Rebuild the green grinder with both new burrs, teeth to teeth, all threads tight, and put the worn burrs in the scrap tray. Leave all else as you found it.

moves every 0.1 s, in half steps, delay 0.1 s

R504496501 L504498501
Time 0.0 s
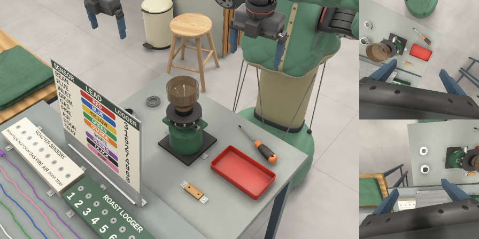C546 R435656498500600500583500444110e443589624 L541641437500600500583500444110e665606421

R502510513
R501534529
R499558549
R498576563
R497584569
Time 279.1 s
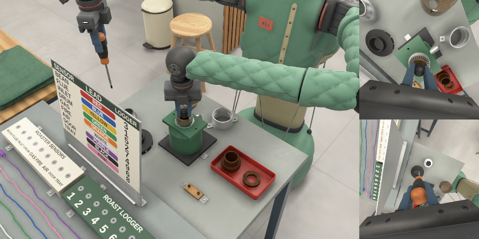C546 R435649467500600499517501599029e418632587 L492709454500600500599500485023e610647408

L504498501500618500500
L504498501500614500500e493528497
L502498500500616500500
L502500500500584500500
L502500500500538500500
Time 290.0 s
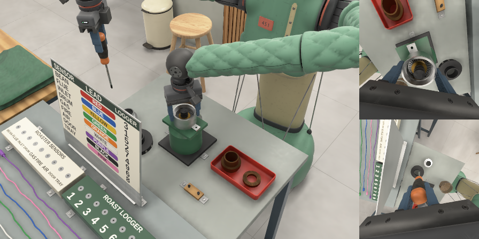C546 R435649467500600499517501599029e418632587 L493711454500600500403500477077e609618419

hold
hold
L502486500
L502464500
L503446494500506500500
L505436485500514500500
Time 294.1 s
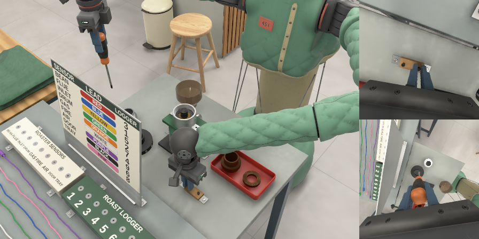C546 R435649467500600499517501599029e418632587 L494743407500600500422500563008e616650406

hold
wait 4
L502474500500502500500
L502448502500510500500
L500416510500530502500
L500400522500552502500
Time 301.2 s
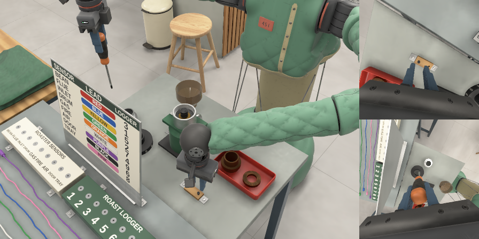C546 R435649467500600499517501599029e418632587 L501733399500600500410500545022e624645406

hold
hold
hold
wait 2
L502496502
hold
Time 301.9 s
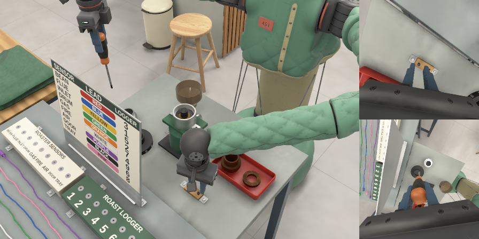C546 R435649467500600499517501599029e418632587 L501736400500600500409500541022e624646405

hold
hold
L504514501
L504530501e480522498
L502534502
L502524502
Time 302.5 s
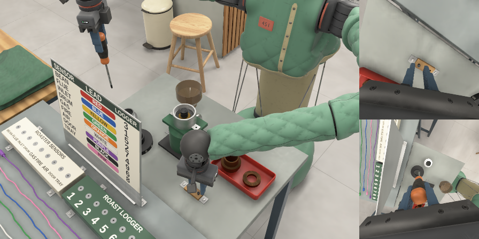C546 R435649467500600499517501599029e418632587 L501739400500600500409500541022e623647405

L504512503
L504502501
hold
L502498500500500500495
hold
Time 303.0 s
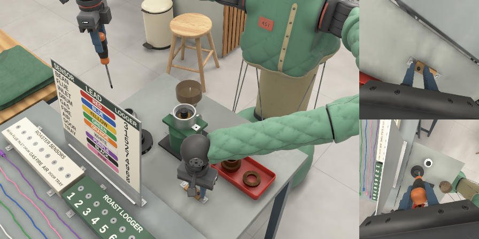C546 R435649467500600499517501599029e418632587 L501743400500600500409500541022e623649405

L502496500500500502495
hold
L504496501500500500497
hold
L502498500500500500497
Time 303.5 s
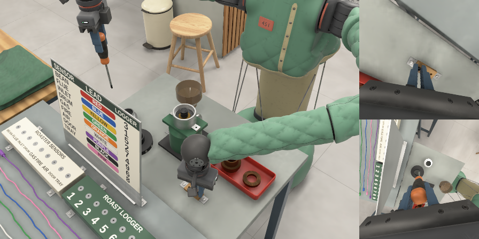C546 R435649467500600499517501599029e418632587 L501743400500600500409500541008e623649405

hold
hold
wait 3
L502476500
L503452505500494500500
L502426523500476500500
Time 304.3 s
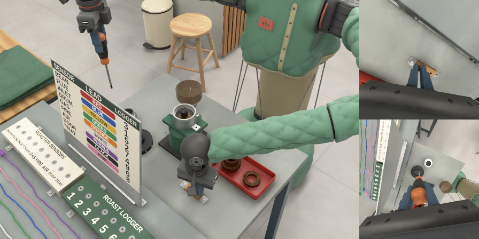C546 R435649467500600499517501599029e418632587 L501740400500600500409500541008e623648405

L504414545500458500500
L502412564498448500500e491444517
L504422576500444500500e488444518
L502426584500442500500
L504428586500444500500
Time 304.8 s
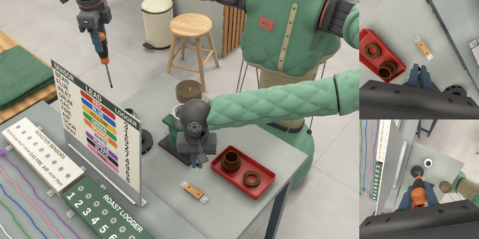C546 R435649467500600499517501599029e418632587 L502720414500600500400500501008e625634408

L504430586502444500500
L504430586502444500500
L504434584502446500500
L503442580500450500500
L503468568500456500500e475462524
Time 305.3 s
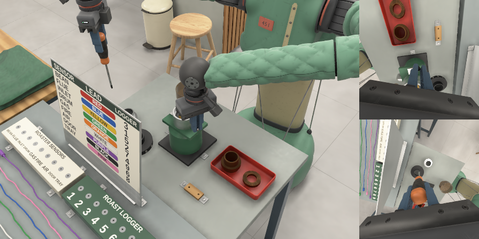C546 R435649467500600499517501599029e418632587 L502703436499600500411499454008e624618415

L503500549502466500500
L503528525502482500500
L502538509
L504526501
L504508501500500500500
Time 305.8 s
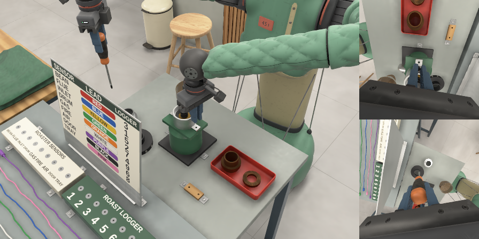C546 R435649467500600499517501599029e418632587 L502706445500600500422500437008e621613418

hold
hold
L502506500
L500516500
L500520500
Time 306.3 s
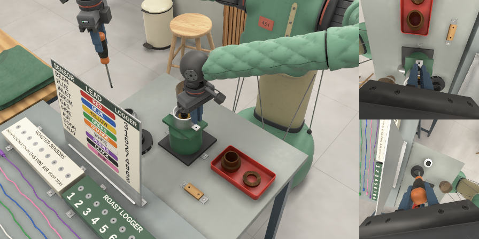C546 R435649467500600499517501599029e418632587 L502708445500600500422500437008e621614418

L502518500
L504514501
L504512501
L502508500
L502508500
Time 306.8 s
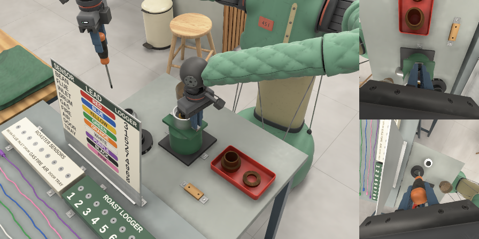C546 R435649467500600499517501599029e418632587 L502713445500600500422500437008e619616417

L502506500
L502506502
hold
hold
hold
L502498502500500500514
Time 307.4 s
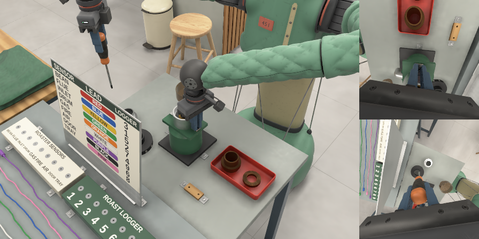C546 R435649467500600499517501599029e418632587 L502715445500600500422500437008e619617417

hold
hold
hold
R508496500500496500500 L504494501
R533500498500474500500 L504476501
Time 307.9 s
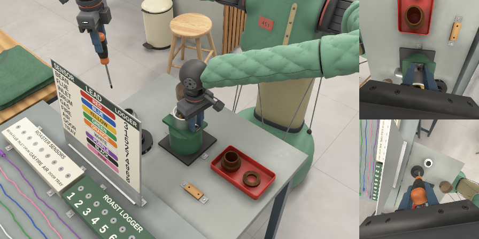C546 R435649467500600499517501599029e418632587 L502715445500600500422500437022e618617417

R562506497500448502500e503504474 L504454501500502500500
R591510495500424502500e502508466 L510434500500512500500
R607510494500408500500e504510456 L524426501500528500500
R613512493502400500500e504516448 L555436502500550500500
R613512495500398500500e506518446 L584458506500568500500
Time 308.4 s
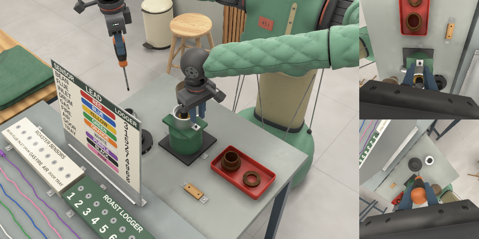C546 R451652466500600499466501594029e419632582 L504703445500600500417500445022e623613418

R613516493500400500500e506518444 L603474505500576500500
R611522495500398500500e507522440 L611484507500582500500
R593536495500406500500e504530446 L609488506500580500500
R570552497500416500500e500540455 L608490508500582498500
R539554499500448500500e497538471 L608488508500582498500
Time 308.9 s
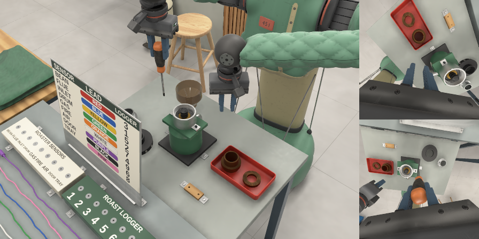C546 R479658464499600499405500532029e420636570 L529696446499600500400499509022e649618413

R514544501e494532487 L604488508500578500500
R502526502500498498500e498520491 L590492507500566500500
L568492507500550498500
L536494505500528498500
hold
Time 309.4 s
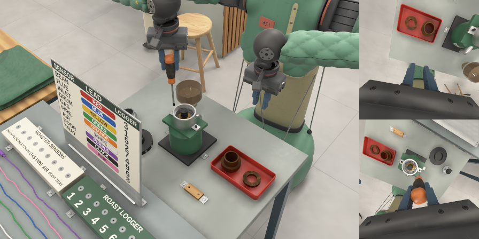C546 R484668463500600500400500509029e419641568 L553694447499600500425500566022e674626413

L500498502
hold
L502498502500500500500
hold
R501496504
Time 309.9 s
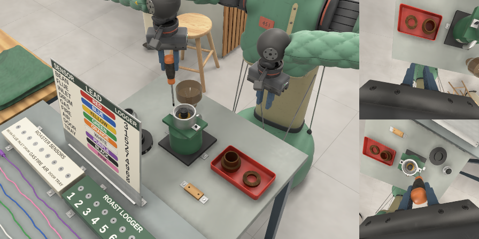C546 R484668463500600500400500509029e419641567 L554694447500600500427500569022e675627413

R499498506
hold
hold
hold
R500508500500546500500
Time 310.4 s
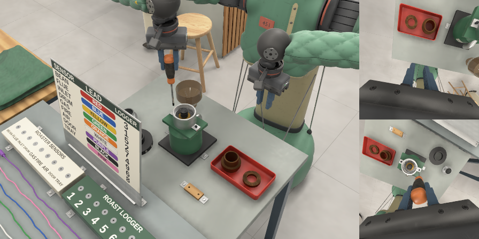C546 R483668464500600500400500510029e419642568 L554694447500600500427500569022e675627413

R500520500500594500500e502494498
R500522500500616500500e504486501
R502514500500616500500e504484501
R502510500500618500500e504486499
R502508500500616500500e506482499
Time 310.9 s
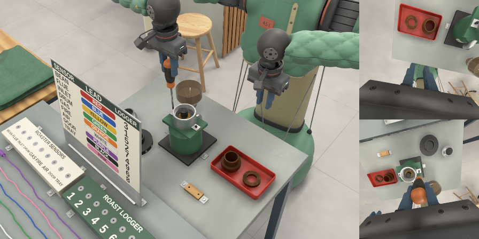C546 R483672463500600500433500574029e419638570 L554694447500600500427500569022e675627413

R502506502500584500500
R502504502500542500500
R502502502500542500500
R502502500500578500500e505488495
R502502500500608500500
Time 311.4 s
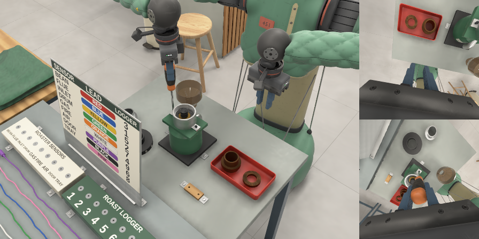C546 R483675463500600500494500600029e420635571 L554694447500600500427500569022e675627413

R500502500500616500500e508476500
R500502500500616500500
R500502500500616500500e508476500
R500502500500618500500
R500502502498620500500e510474502
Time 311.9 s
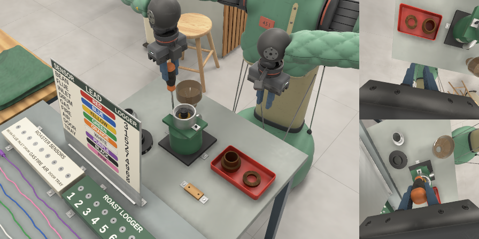C546 R483675463500600500581500558029e422628573 L554694447500600500427500569022e675627413

R500502502498618500500
R500502502500616500500e512472500
R500502502500616500500
R500502502500618500500e514470501
R500502502500616500500
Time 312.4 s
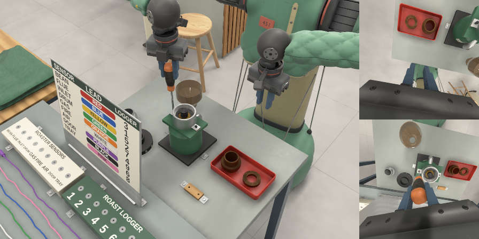C546 R483675463500600500590500456029e425620575 L554694447500600500427500569022e675627413

R499502504500616500500e516468499
R499502504500618500500
R501502504500616502500e518466499
R502502502500610502500e521464496
R502502502500574500500
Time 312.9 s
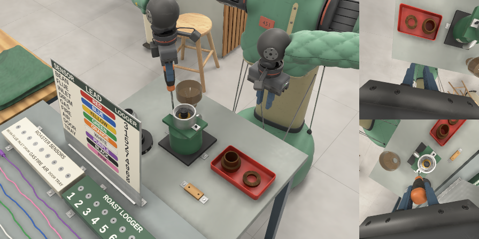C546 R483675463500600500506500400029e429610578 L554694447500600500427500569022e675627413

R500502502500530500500
hold
hold
R501492504
R502486502498492502500
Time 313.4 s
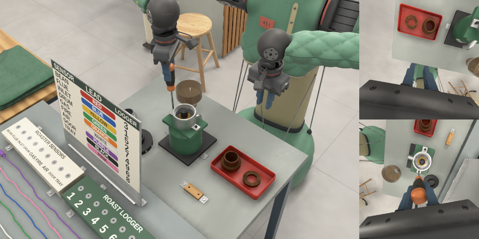C546 R483675463500600500473500404029e431607578 L554694447500600500427500569022e675627413

R502484502500454502500e494516489
R502490502500410500500e485534483
R500496500500386500500e479544480
R500498500500384500500
R502498500500382500500e482544478
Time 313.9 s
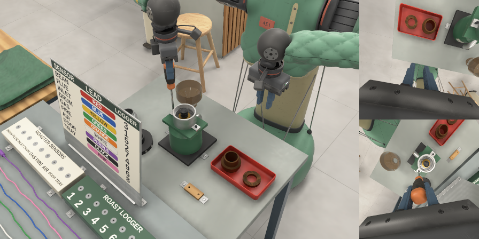C546 R483673463500600500526500403029e429611578 L554694447500600500427500569022e675627413

R502498502500382500500
R502496502500382500500e486540479
R502498502500384502500
R504496501500382502500e490536480
R504498501500382500500
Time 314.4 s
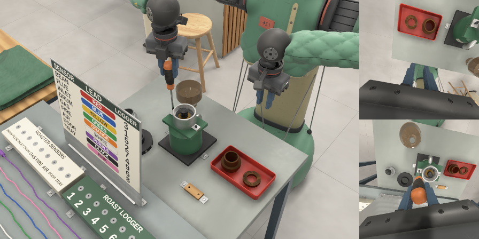C546 R483673463500600499597500475029e424621575 L554694447500600500427500569022e675627413

R504496501500384500500e489536482
R502498502500382500500
R501498504500382502500e491532482
R501498504500382502500
R504496503500382500500e493532482
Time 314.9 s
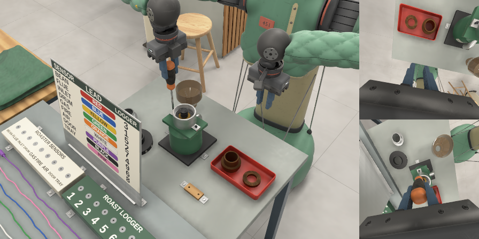C546 R483673463500600500570500572029e422630573 L554694447500600500427500569022e675627413

R504498503500384500500
R502496502500384502500e495532483
R501498504500384502500
R501496504500382500500e495530485
R501498504500380500500
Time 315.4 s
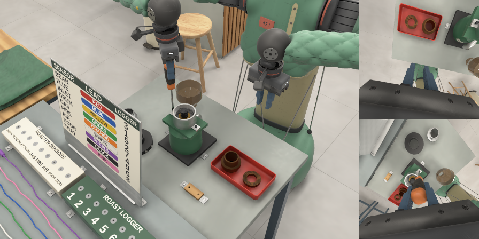C546 R483673463500600500472500596029e420637570 L554694447500600500427500569022e675627413

R499496504500384500500e497528485
R499498504500382500500
R500496502500388500500e497528485
R502502502500426500500
R502506502500476500500
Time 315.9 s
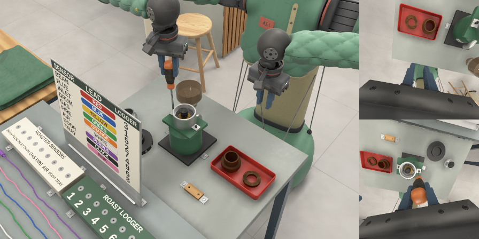C546 R483673463500600500403500523029e418644568 L554694447500600500427500569022e675627413

R502508502500536500500
R502504500500586500500e502490498
R504502501500612500500
R504502501500616502500e504482501
R502502500498618500500e506480501
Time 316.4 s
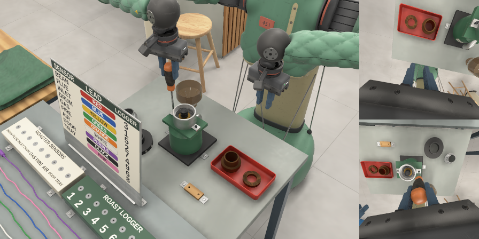C546 R483675463500600500418500557029e418642569 L554694447500600500427500569022e675627413

R500502500498616500500
R500502498500618500500e506478499
R500502498500616500500
R500502500500618500500e508476500
R500502500498618502500
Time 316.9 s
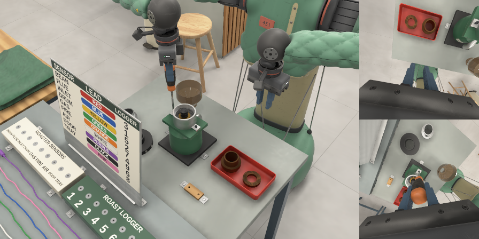C546 R483675463500600500509500600029e420636571 L554694447500600500427500569022e675627413

R500502500498616502500e508478500
R500502500500618500500e510474500
R498502500500618500500
R500502502500616502500e511474498
R500502502500618502500
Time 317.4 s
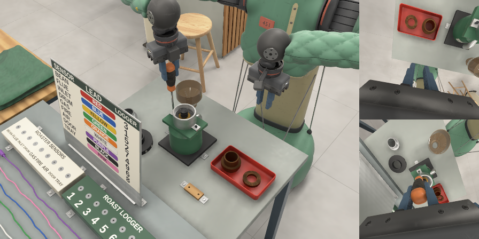C546 R483675462500600500591500541029e422628573 L554694447500600500427500569022e675627413

R500502502500618502500e513470498
R498502502498618500500
R497502504498618500500e512472502
R499502504500618500500
R499502504500618500500e516468499
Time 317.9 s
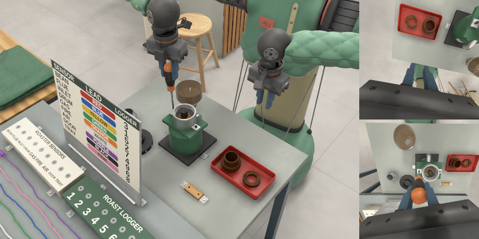C546 R483675463500600500581500441029e425620575 L554694447500600500427500569022e675627413

R499502504500620500500
R501502504500620500500e520464500
R502502502500616500500 L500496502
R502502502500578502500
R502502502500534500500
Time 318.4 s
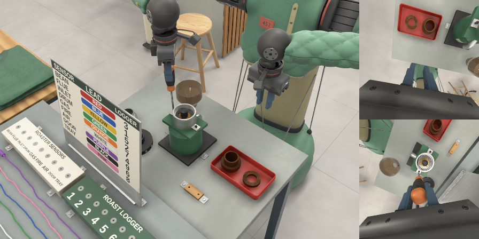C546 R483675463500600500488500401029e430610578 L554694447500600500427500569022e675627413

hold
hold
R500492502
R500486502500492500500
R502484502500452500500e496510489
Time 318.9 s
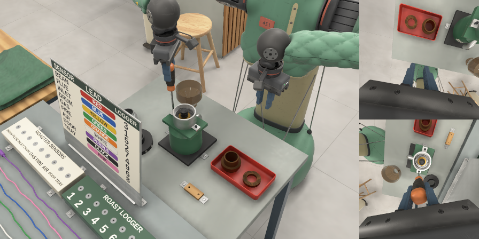C546 R483675463500600500473500404029e430609578 L554694447500600500427500569022e675627413

R502490502500410502500e487528485
R502496502500386500500e481542482
R500500500500382500500
R500498500500382500500e482544478
R502496500500382500500
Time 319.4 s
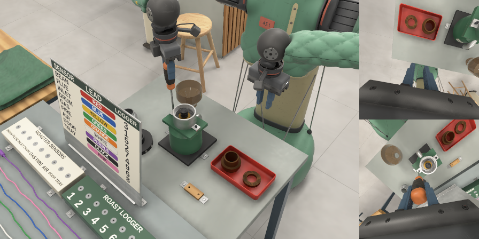C546 R483674463500600500545500411029e427615577 L554694447500600500427500569022e675627413

R504496503500382500500e487536481
R504498503500382500500
R502496500500384500500e490536480
R502498500500382500500
R502498502500382502500e489536482
